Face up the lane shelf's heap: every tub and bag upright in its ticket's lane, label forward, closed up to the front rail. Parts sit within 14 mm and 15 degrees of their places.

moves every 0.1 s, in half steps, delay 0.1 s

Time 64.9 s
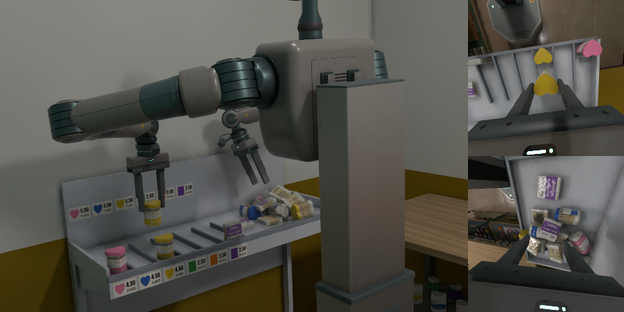C510 R518619750540591493466522591085e574538747 L426615669500600500419500442061e393532592

R505506503506516494500
hold
hold
hold
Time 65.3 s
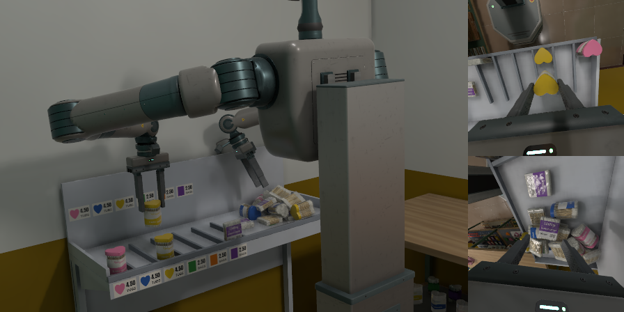C510 R519621751543590491476521595085e572538747 L426615669500600500419500442061e393532592

R506508501497502514500 L502518496498498499500
R510520503494506528500 L503542495496496498500e505516512
R517540502492510539500 L506574494495496497500
R521558500492510539500 L507592495
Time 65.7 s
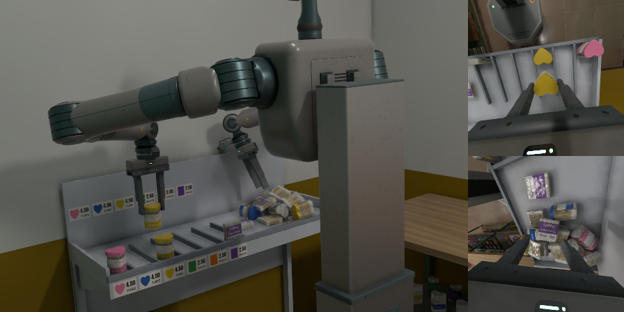C510 R519624751532594488476520595085e581540748 L426620669501600498420500440061e393534593

R523570496494508528500 L507596495
R519574490496504516500 L506588494
R513562489 L505568491
R509546491501500503497 L505550491
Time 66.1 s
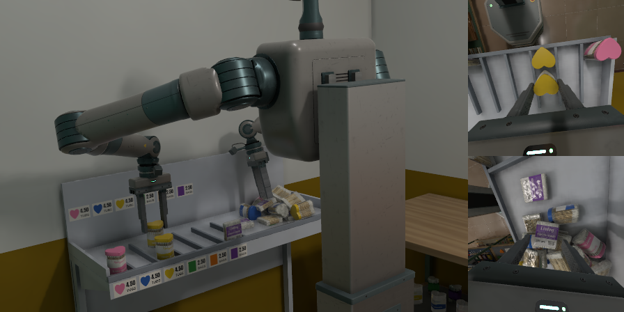C510 R522635750520597484477520595085e590546747 L427635668502600497420500440061e395541594

R506526494 L506530489
R505510496500500500497 L507516490
L507506492
R504498497500500500497 L506502494500500500506
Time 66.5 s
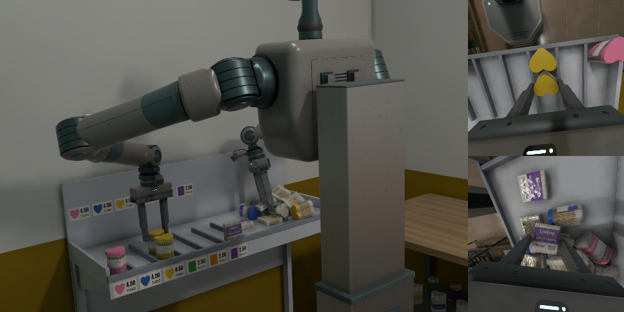C510 R523638750520597484477520595078e590548746 L428639667502600497420500440061e396544594

L502500496
R501498498500500500497
hold
R501498498500500500497
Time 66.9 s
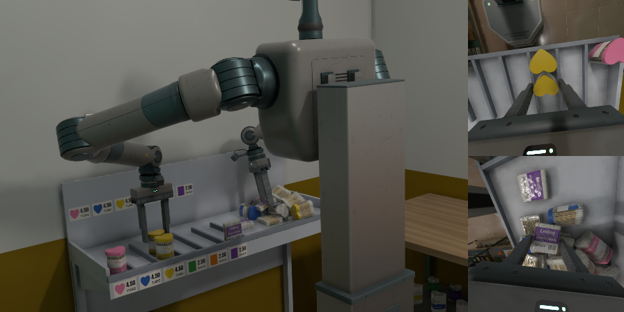C510 R523639750520597484477520595072e591548746 L428639667502600497420500440067e396544594

hold
R503498499500500500497
hold
R503498499500500500497
